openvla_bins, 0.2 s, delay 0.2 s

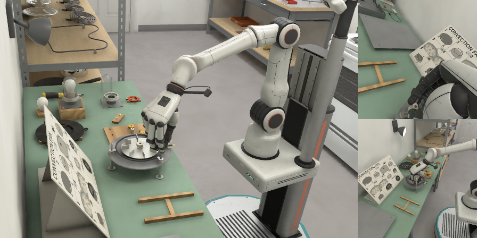R -61 96 1430, -10 89 45, -57 32 -76, 5, tips 22 51 176, 34 77 178, 9 77 178, -14 61 79, -31 60 72. Base. Camera 919, 8 -87 -48

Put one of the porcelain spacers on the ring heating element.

128 128 128 128 128 128 0 128 128 128 128 128 128 128 128 128 128 128 128 128 128 128 128 128 128
